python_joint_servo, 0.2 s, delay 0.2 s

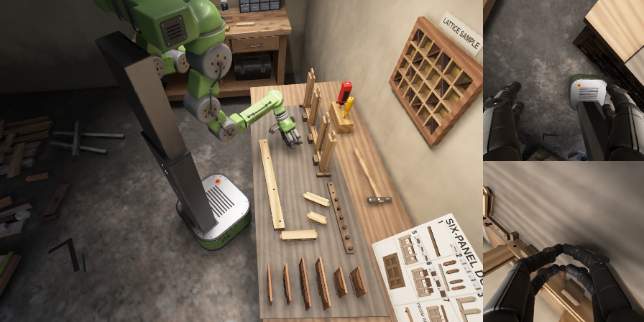R joints 1 -23 34 81 111 109 67, 396 -342 53, 3 -56 -83, 23 81 -54, 0, tips 19 -6 146, 18 4 146, -18 11 146, -18 -14 146. L joints 19 -34 91 55 59 -147 130, 426 315 230, 0 0 -100, 0 -100 0, 126, tips 18 74 147, 18 -74 147, -18 -74 147, -18 74 147. Torso joints 814. Base. Camera -296 -844 989, 36 51 -78, 76 -65 -8
right.servo_j([0.012, -0.398, 0.592, 1.411, 1.936, 1.903, 1.163])
right.gripper.move(0.000)
right.move_thumb(0.019, -0.006, 0.146)
right.move_index(0.018, 0.004, 0.146)
right.move_middle(-0.018, 0.011, 0.146)
right.move_ring(-0.018, -0.014, 0.146)
left.servo_j([0.327, -0.589, 1.594, 0.953, 1.030, -2.560, 2.275])
left.gripper.move(0.126)
left.move_thumb(0.018, 0.074, 0.147)
left.move_index(0.018, -0.074, 0.147)
left.move_middle(-0.018, -0.074, 0.147)
left.move_ring(-0.018, 0.074, 0.147)
torso.move(0.814)
base.move(0.000, 0.000, 0.000)

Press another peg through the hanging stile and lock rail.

right.servo_j([-0.012, -0.312, 0.489, 1.495, 2.270, 1.707, 1.653])
right.move_thumb(0.019, 0.005, 0.139)
right.move_index(0.018, -0.014, 0.136)
right.move_middle(-0.018, -0.008, 0.137)
right.move_ring(-0.018, 0.005, 0.138)
